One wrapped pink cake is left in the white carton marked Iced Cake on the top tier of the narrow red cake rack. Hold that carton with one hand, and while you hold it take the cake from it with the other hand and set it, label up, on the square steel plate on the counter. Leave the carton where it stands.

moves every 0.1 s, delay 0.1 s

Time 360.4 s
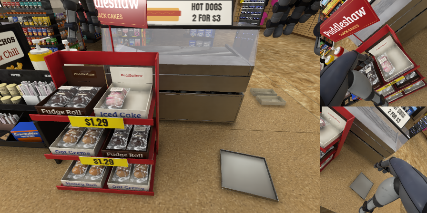C534 R550510315500600500506500600096t515488623i521606624m504606625r487607622l472604602e611500256 L459514348500600500494500400096t515512623i521394624m504394625r487393622l472396602e399508287

hold
Lm500502500
Li498500500m500519499r500511501l500502501
Li496500500m500544485r500542494l502524507
Li495500500m501554462r502563467l506554496
Lm502540457r503550448l507560468
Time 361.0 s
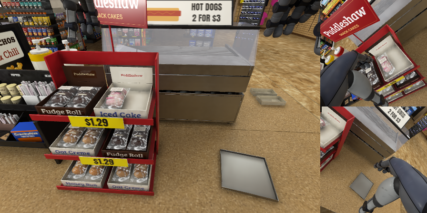C534 R550510315500600500506500600096t515488623i521606624m504606625r487607622l472604602e611500256 L459514348500600500494500400091t515512623i519394624m504417622r487411622l472403606e399508287

Li498500500m502517470l505537455
Lm501504488l501510466
Lm500501494l500500486
Lt500499500i500501500m500500495r500499495l500499494
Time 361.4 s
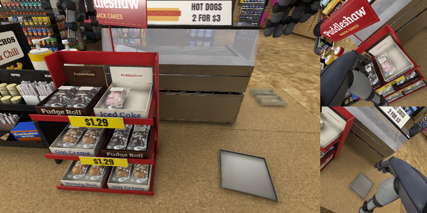C534 R550510315500600500506500600096t515488623i521606624m504606625r487607622l472604602e611500256 L459514348500600500494500400072t515512623i515395624m506457578r490461571l478462564e399508287

R495502503501498499500 L497506501501500500500t500491501i500509501
R488506508503494498500t500501500i500499500m500499500r500499500 L492515503504500500500t500486501i500512501
R479512514504489497500t500504501i500498501l500499500 L485527505507500499500t500485501i500515501
R471516519506486495500t500506502i500497501m500498500 L479538507509500499500t500487500i500514500
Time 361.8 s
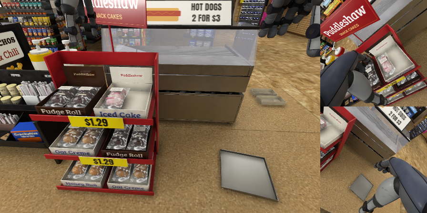C534 R546512317502600503500497600096t515489623i521605624m504606625r487606622l472604602e610500259 L457518349500600504494504400055t515501624i515406625m506457574r490460566l479461560e393513286

R467518522507484495500 L476544509510500499500t500487500i500513500
R466518522507483495500t500501500m500498500r500499500l500498501e490501517 L476545510511500499500t500487500i500512500e468532484
R468518522507483495500t500497499i500501500m500499500 L479546509511500499500t500488500i500512500e471531482
R469519521508483495500t500497499i500501500m500499500r500498500l501498502 L483547509510500500500t500490500i500512500
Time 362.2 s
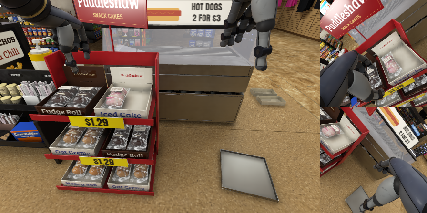C534 R535518325507599512479490597095t515494625i521602625m504604625r487605622l472603603e607500265 L449534353501599517494517402033t515487624i515421625m506457574r490460566l479461560e384523281

R469519521508483495500 L489547510508500500500t500491500i500505500
R469519522507483495500i500499500m500499500 L494548513506499499500t500493500i500504500
R469519523507483495500l500501500 L500545514504499499500t500497500i500503500
R469519523508483495500t500501500i500499500m500499500r500499500e487507520 L504540514502500500500i500502500
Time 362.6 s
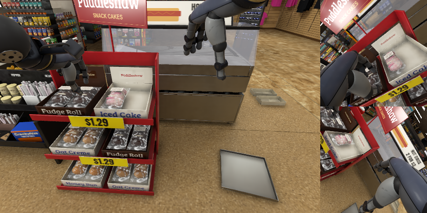C534 R522526335511596525455483587096t515491624i521603625m504603625r488603622l473601604e601502274 L443554358502596529495529404017t515475625i516430625m506457574r490460566l479461560e375536277

R469519522508483495500m500499500e486507519 L506530511t500496499i500506499m500500498r500500498l500500498
R470519521507483495500i500499500m500498500r500499500l499500500e485509520 L506521506t499500500i499500500m500500501r499500500l501500500
R470518521507484495500m500499500r500499500e484511522 L504511503t500496499i500504499m500500499r500500499l500500499
R469518522508483495500t500501500i500499500m500499500r500498500e484512522 L502504501t500501500i500499500m500500501r500500501l500500501
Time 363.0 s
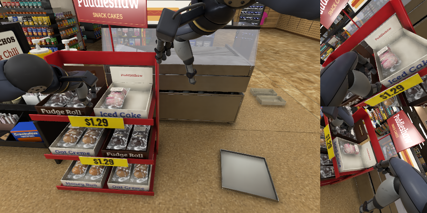C534 R508534345511592537433479571095t515492624i521601625m504602625r488602622l473600604e595505283 L445568362502595530494531405012t515472624i516435625m506457573r490460565l479461559e376540279

R469519522508483495500m500499500r500499500l500501500e483513521 Li500499500
R469520522508483495500t500502500i500499500r500499500e482514520 Lt500501501
R469519522507483495500m500499500e481516520
R470518523507483495500i500499500m500498500r500499500l500499500e480517520
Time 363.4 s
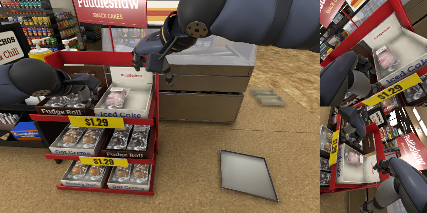C534 R495542355507587549416479550092t515493624i521600625m504601625r488601622l472600605e587511292 L446569363502595531495531405013t515473624i516434625m506457574r490460566l478461560e376540280

R470518523507483496500r500499500e479518519
R470519522508483496500t500501500i500499500r500498500
R471518521508485495500r500499500
R474516519506486496500
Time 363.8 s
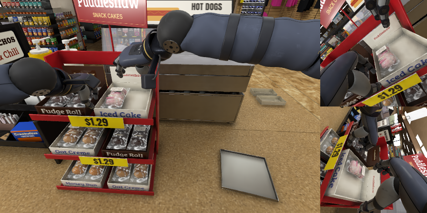C534 R481550365500581559405482525089t515494624i521599625m504599625r488600622l472599605e578518300 L446569363502595531495531405013t515473625i515434625m506457574r490460566l478461560e376540280

R480512514505489497500
R487508510504492498500
R493504505503495499500
hold
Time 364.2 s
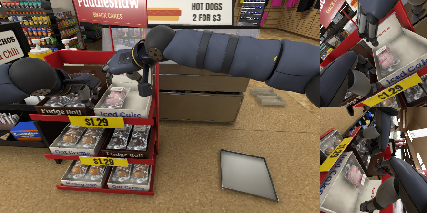C534 R471555372493576564401486506088t515495624i521598625m504599625r488599622l472599605e570526306 L446569363502595531495531405013t515472625i515434625m506457574r490460566l478461560e376540280

R500500500
hold
hold
R497503504 L499505503
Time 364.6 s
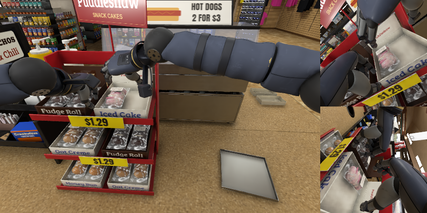C534 R471555372493576565401486505088t515495624i521598625m504599625r488599622l472599605e569526306 L446569363502595531495531405013t515472625i515434625m506457574r490460566l478461560e376540280

R493507510 L498513507500501500500e500502501
R490510515 L498519510e500504502
R488511518500501500500 L497521510500501500500e500506502
R488513518 L498520507e500506502
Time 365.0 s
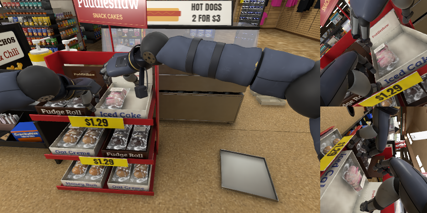C534 R468559377493576565401486506088t515495624i521598625m504599625r488599622l472599605e565529308 L445575366502595530494531405013t515472625i515434625m506457574r490460566l478461560e376541280

R488512517 L500517504t500498500
R490512514 L501511502t500494500i500503501
R492512512500501500500 Lt500494500
R494513511 Lt500494500i500505500
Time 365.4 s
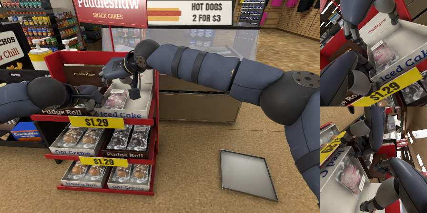C534 R463565385494576564401486507088t515495624i521598625m504599625r488599622l472599605e556536310 L445581368502595530493531405007t515468625i516435626m506457574r490460566l478461560e376544281

R495513509 Lt500494500i500507500
R496513507 L500500500t500495500i501507500
R498512506 Li501507500
R499509504 Lt500500499i501507499
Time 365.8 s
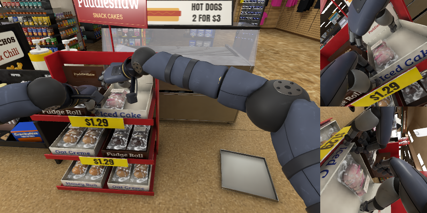C534 R461570388494576565401486507088t515495624i521598625m504599625r488599622l472599605e553539311 L445581368502595531493531405000t515463625i516442626m506457574r490460566l478461560e376544281

Lt500498499
Lt500493498i500505498m500500499r500500499l501500499
Lm500500497r500500497l501500497
Li501504498
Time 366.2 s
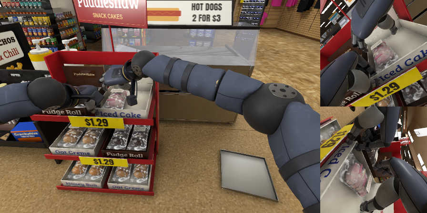C534 R461572389494576565401486507088t515495624i521598625m504599625r488599622l472599605e552541311 L445581368502595530493531405000t515461624i516446625m506457573r490460565l479461559e376544281

Li501505498m500500497r500500497l500500497
R500501501t500496500i500504500m500504500r500504500l500503499 Lm500500497r500500497l500500498
R500508503t500492499i500506499m500508500r500507500l500506497 Lm500500497l500500498
R501516504i500506499m500507500
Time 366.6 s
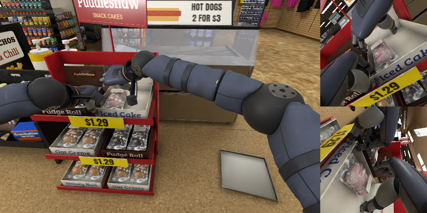C534 R461573389494576565401486507096t515491624i521603625m504603625r488603622l472603603e551541311 L445581368502595531493531405000t515461624i516446625m506457569r490460561l479461555e376544281

R501520505r500504500l500502499 Lm500499498r500499498l500499498
R501519505e497515503
R499517504500501500500e497514501
R499514503
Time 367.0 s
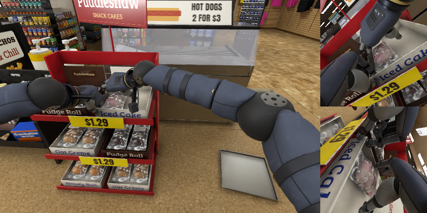C534 R461580391494576565401486507096t515487623i521606624m504606625r488607622l472604602e551546312 L445581368502595530493531405000t515461624i516446625m506456567r490459559l478460554e376544281

R499512502
R500510502t500505501i500495501m500495500r500495500l500497502
R499506501500500499500t500512501i500488501m500488500r500488500l500491505
R498504501500500498500t500514501i500485501m501488500r500488500
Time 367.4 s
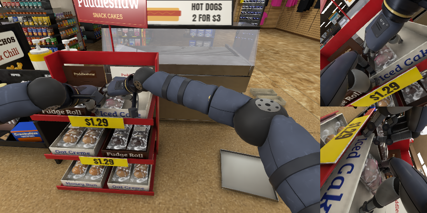C534 R460585392494576565401486508092t515493624i521600625m503601625r488601622l472601604e549550312 L445581368502595531493531405000t515461624i516446625m506456567r490459559l478460553e376544281

R496502501500500498500t500513500i500487500m501488500r500489500l501490504
R497501500500500498500t500513500i500487500m500488500r500488500l501490503
R497500500500500497500t500513500i500487500m500488500r500488500l500491502
R497500500500500497500t500513500i500487500m500488500r500488500l500487501
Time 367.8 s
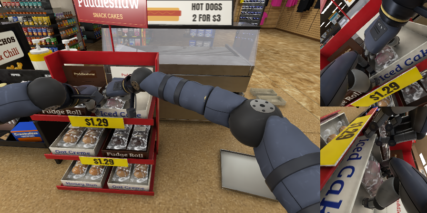C534 R459585392497576565401489508060t515510624i520584625m504585625r488586622l473587609e547549312 L445581368502595530493531405000t515461624i516446625m506456567r490459559l478460553e376544281

R496500499500500498500t500511500i501488500m500488500r500488500l500487500
R497501500500500498500t500501500i501499500m500499500r500494500l500494500
R497501500500500497500t501505500i500497500m500499500r500495500l500497500
R496501500499500497500t501507499i500496499m500499499r500496500l500498500
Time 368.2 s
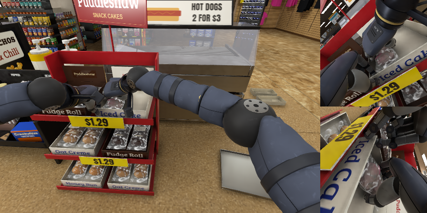C534 R458585392499576565401492508046t515516624i521578625m504577625r488576622l472577609e543549311 L445581368502595531493531405000t515461624i516446625m506456567r490459559l478460553e376544281

hold
R497502500500500498500t500506499i500495500m500499500r500496500l500497500
Rt500505499m500499500r500496500
Ri500496500l500498500
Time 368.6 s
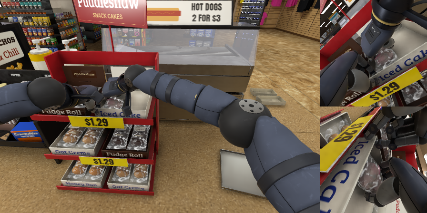C534 R457585393501576565400494508037t515522624i521574625m504574625r487572622l472573609e541549311 L445581368502595531493531405000t514461624i516446625m506456567r490459559l478460553e376544281

Rt500505499i500496499m500499500r500497499l500498500
R499501499t500505500l500498500
R500494499
R503486498i500497500r500498500l500499500
R506476497m500499500l500499500
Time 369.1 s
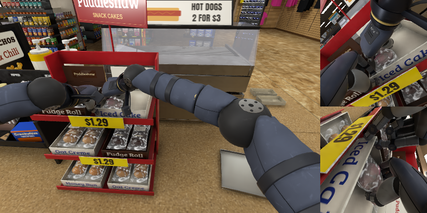C534 R457584392501576565400495508034t515524624i521572625m504573625r487570621l472571609e541548311 L445581368502595530493531405000t515461624i516446625m506456567r490459559l478460553e376544281

R509470495t500501500r500497500l500498500
R513469491t500502500e517478499
R515472488i500497500
R516478486t499502499i500498500r500498500l500499500
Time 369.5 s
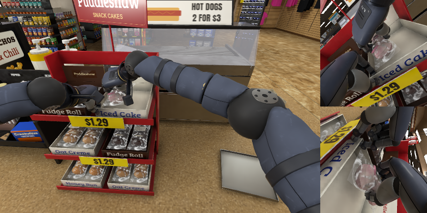C534 R460573390501576565400495508033t516523624i521571625m504572625r487568622l472569609e546542311 L445581368502595531493531405000t515461624i516446625m506456567r490459559l478460553e376544281

R515484486t499502500
R512489489t499501500r500498500
R507493492
R503497496
